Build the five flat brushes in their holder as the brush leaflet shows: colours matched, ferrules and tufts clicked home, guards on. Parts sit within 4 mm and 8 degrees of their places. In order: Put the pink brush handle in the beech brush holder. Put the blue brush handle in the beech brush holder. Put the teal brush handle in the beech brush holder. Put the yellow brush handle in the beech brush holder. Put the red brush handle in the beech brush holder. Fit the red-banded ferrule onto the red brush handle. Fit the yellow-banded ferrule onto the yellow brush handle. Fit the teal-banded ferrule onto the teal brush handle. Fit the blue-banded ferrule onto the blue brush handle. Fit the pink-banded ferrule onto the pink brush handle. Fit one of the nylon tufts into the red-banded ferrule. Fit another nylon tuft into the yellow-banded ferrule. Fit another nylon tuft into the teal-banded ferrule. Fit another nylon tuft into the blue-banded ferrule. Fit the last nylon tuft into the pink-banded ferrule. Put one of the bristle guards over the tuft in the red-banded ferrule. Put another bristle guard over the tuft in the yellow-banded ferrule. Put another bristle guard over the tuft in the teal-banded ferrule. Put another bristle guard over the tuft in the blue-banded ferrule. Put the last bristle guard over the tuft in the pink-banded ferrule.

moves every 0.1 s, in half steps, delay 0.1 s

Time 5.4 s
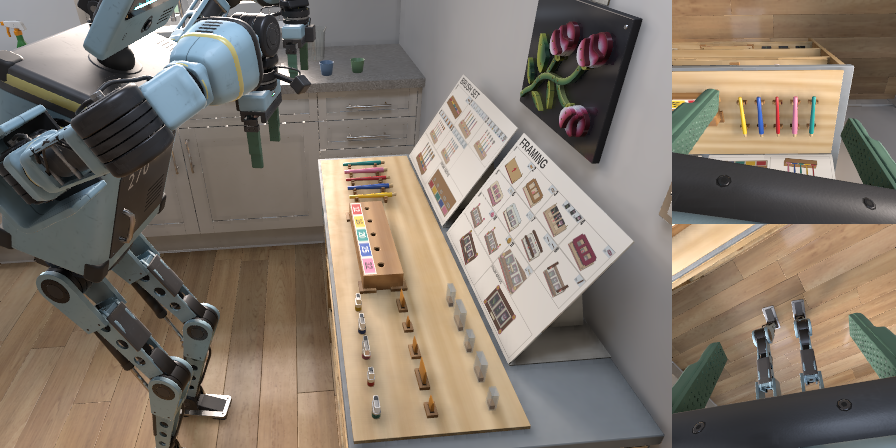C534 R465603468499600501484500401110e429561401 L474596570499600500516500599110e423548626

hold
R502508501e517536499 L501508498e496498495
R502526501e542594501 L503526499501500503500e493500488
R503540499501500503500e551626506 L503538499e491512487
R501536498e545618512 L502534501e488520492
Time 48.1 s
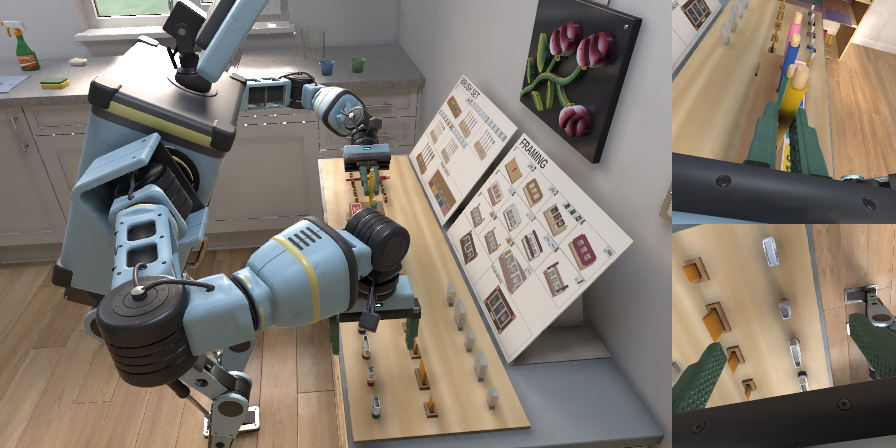C534 R511654389498600501400499493110e445600349 L517645499506542409400499493012e469618612

L497518498500502500500
L497524498
L498524499
L500532500
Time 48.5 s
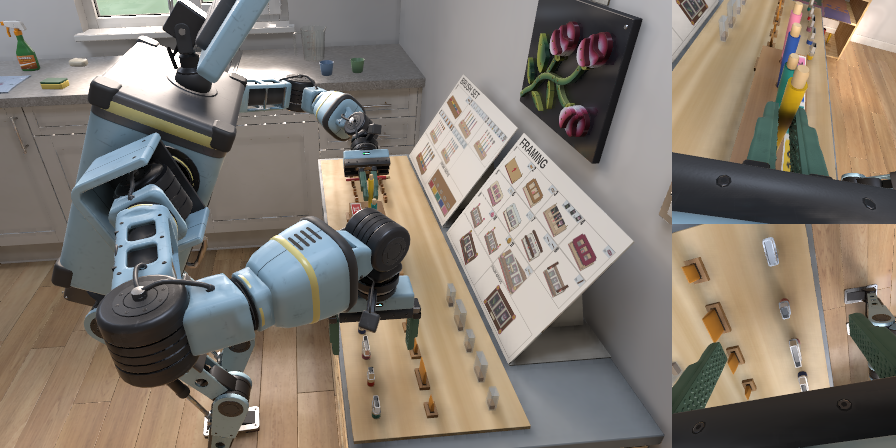C534 R511654389498600501400499493110e445600349 L517649499505542409400499494012e469621612

L500538500
L500532500
L500518500
L500508500
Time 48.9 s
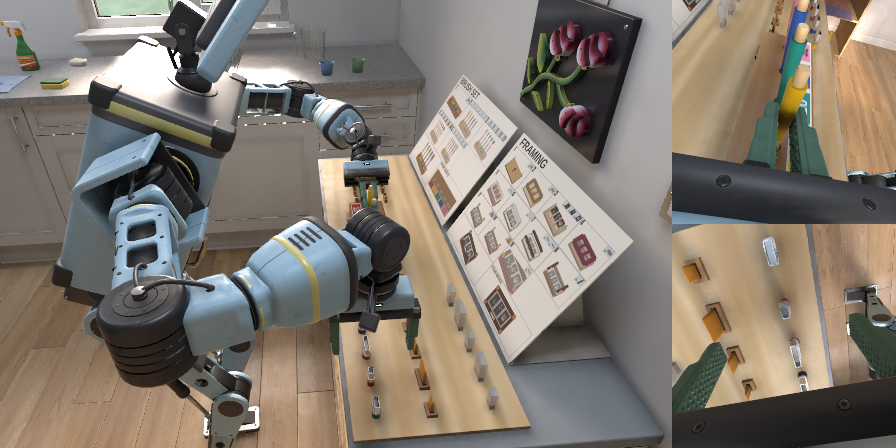C534 R511654389498600501400499493110e445600349 L517656499505542409400499494012e468625611

hold
hold
L500502500500500500524
hold
L500500500
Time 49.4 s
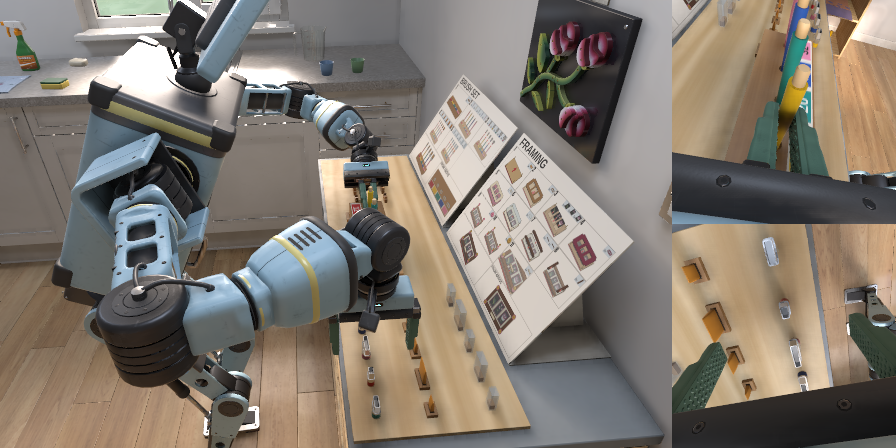C534 R511654389498600501400499493110e445600349 L516656499505542409400499494023e468625611

hold
hold
hold
L500494512
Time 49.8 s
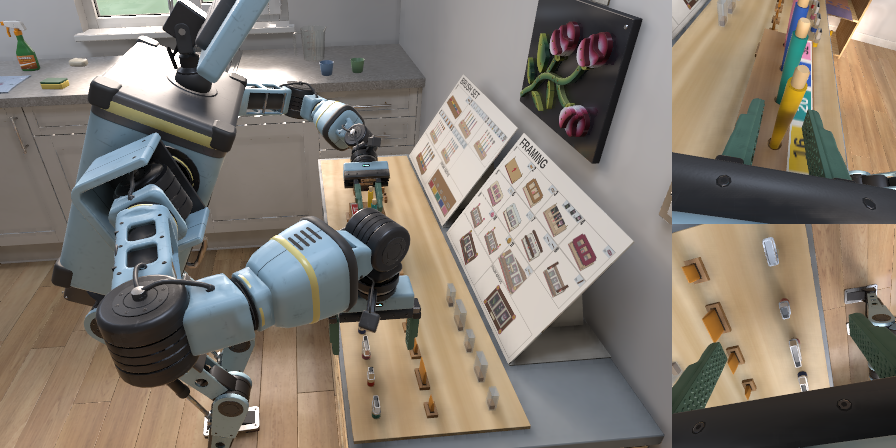C534 R511654389498600501400499493110e445600349 L516656499505542409400499494036e468625611

L498486532
L499484549506494506500
L504490560515484517500e481448533
L508498565523474527500
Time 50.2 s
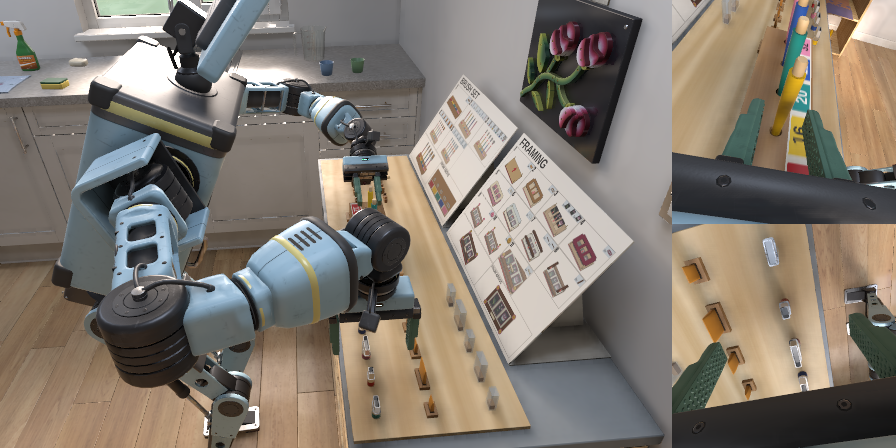C534 R511654389498600501400499493110e445600349 L517653507507545411401496490036e464619617

L512504567530468534500
L512504567534466539500
L510506569534464539500
L509506570534464539500
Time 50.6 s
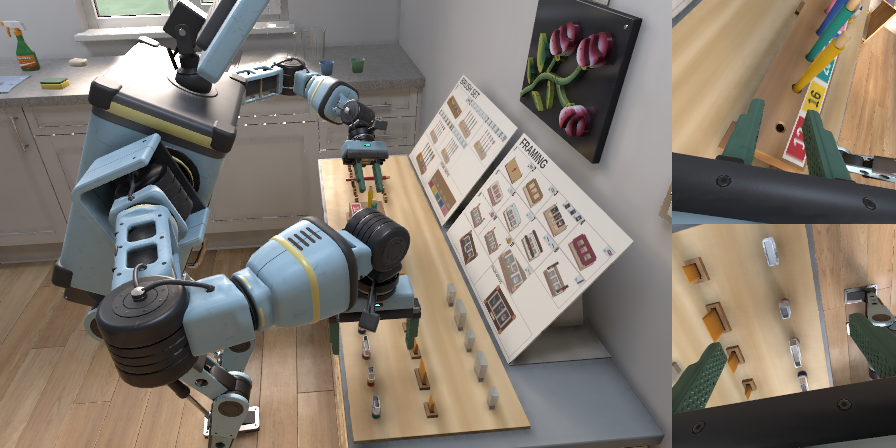C534 R511654389499600501400499493110e445600349 L519654522512567426410476463036e462605620

L508504569534464539500
L507504566534464539500
L506506568534464539500e511454486
L505506570534464539500
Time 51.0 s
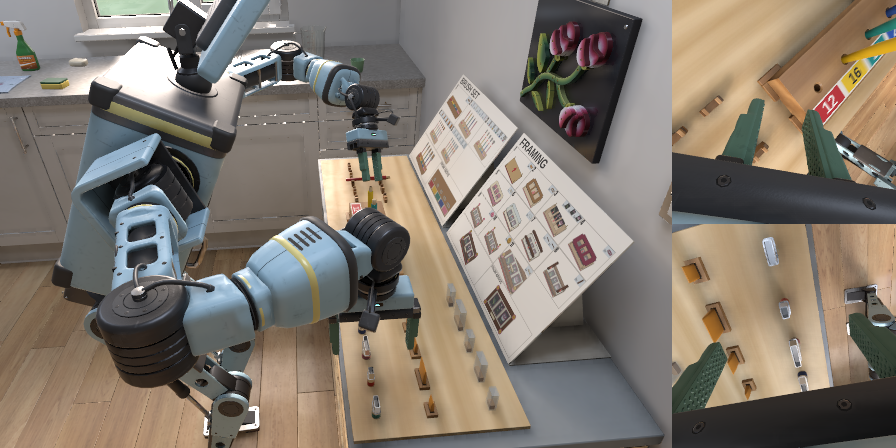C534 R511654389498600501400499493110e445600349 L520655537507586449433466434036e463595619

L503506569536464540500
L503508566535464542500
L503510566534464539500
L501514565534464539500
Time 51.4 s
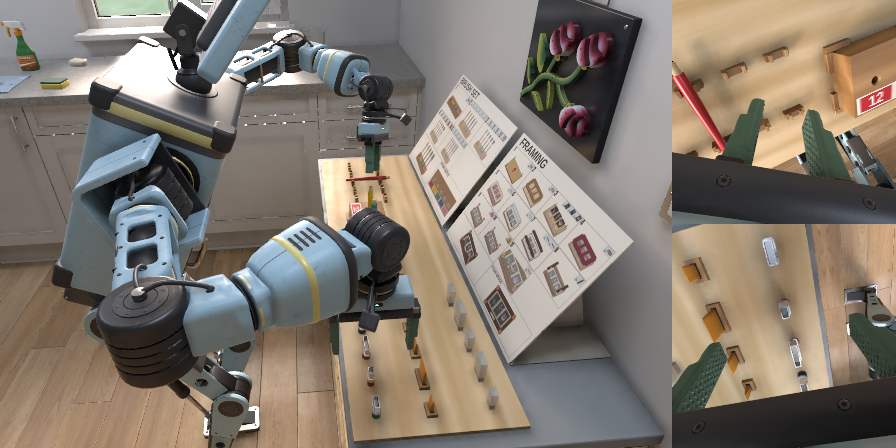C534 R511654389498600501400499493110e445600349 L521657553490596474466472410036e468590614

L499520564534464539500
L500526552531468537500
L498530537527472532500
L498530522523478524500e530510465
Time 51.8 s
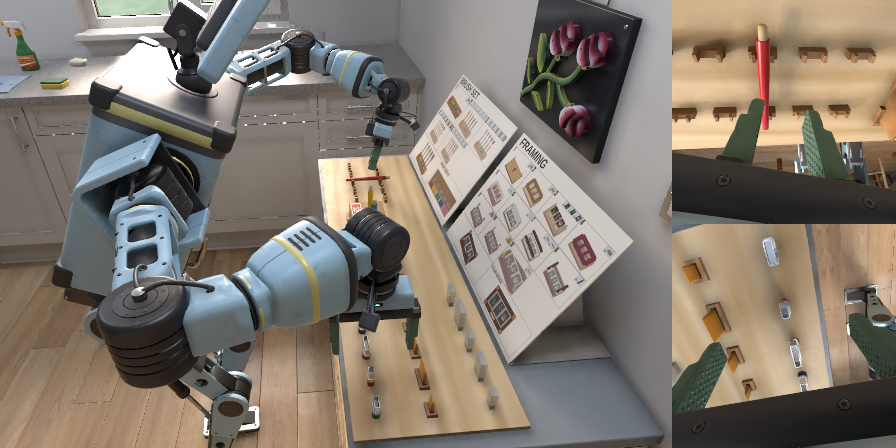C534 R511654389498600501400499493110e445600349 L521661566467594492496490401036e475591606

L496522509515486517500e524506470
L498514503508492510500
hold
hold
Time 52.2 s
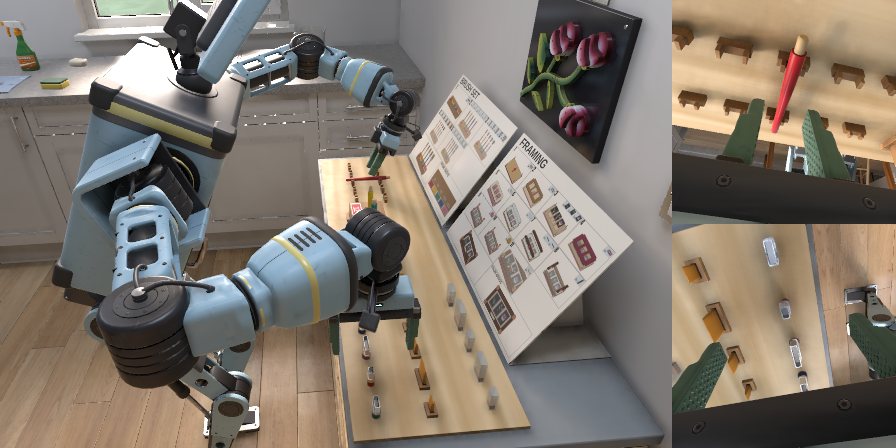C534 R511654388498600501400499493110e445600349 L521666568457590497507500400036e478592602

hold
L500516500
L500534500
L498536499
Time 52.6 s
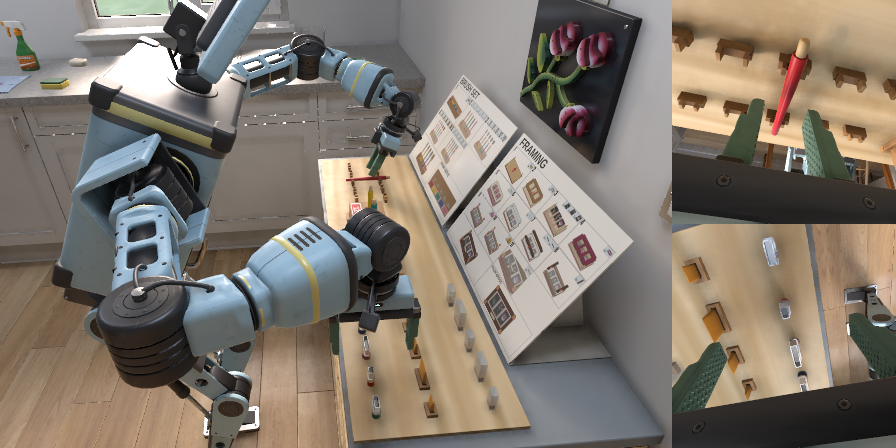C534 R511654389498600501400499493110e445600349 L521668568458591497507500400036e479594602

L498528499
L500518500
L500510500500500500464
hold
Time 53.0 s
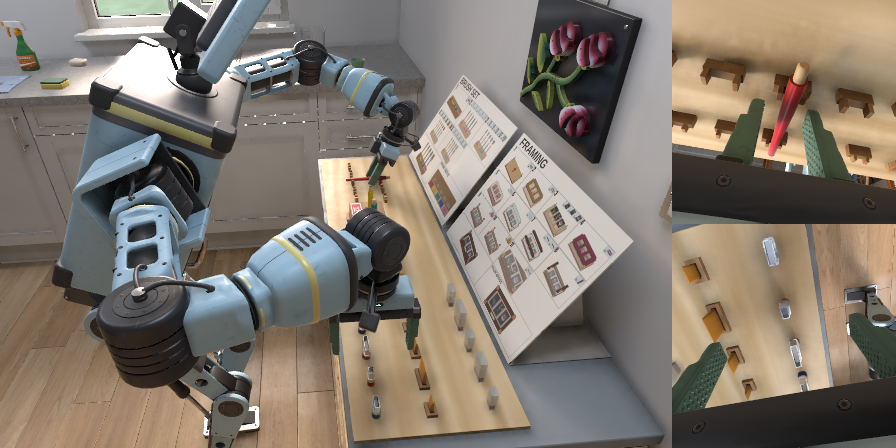C534 R511654389498600501400499493110e445600349 L521673568458591497507500400036e479596601

hold
hold
hold
hold
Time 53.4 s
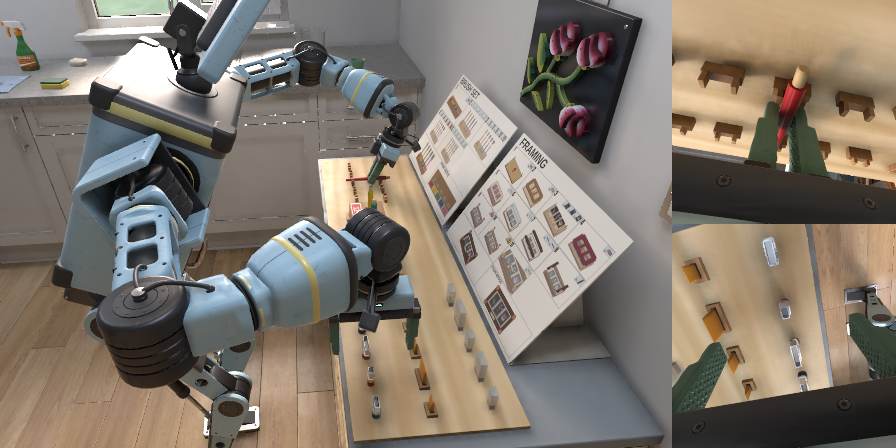C534 R511654389498600501400499493110e445600349 L521674568458590497507500400011e479596601

L502496501
L502482501499502497500
L501464498497504493500
L503452495485516483500
L506448487474528471500
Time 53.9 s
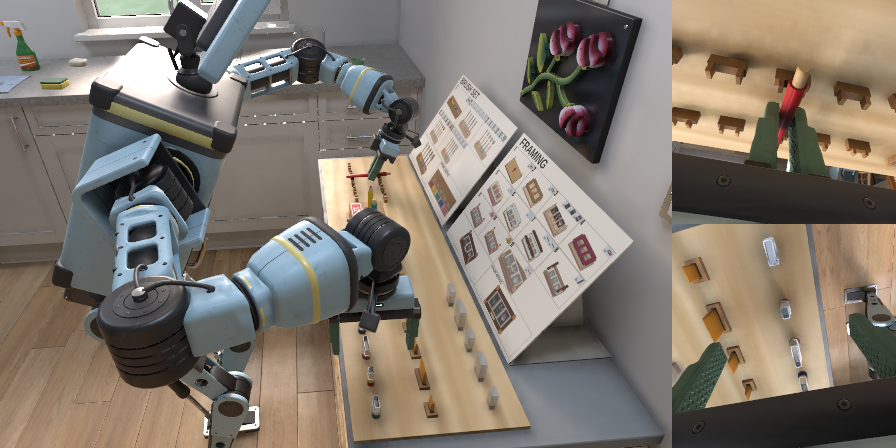C534 R511654389498600501400499493110e445600349 L521668568461592496503497400011e476592605

L504446479468534465500
L504448472467534462500
L503452459467534462500
L501458451468534465500e462496533
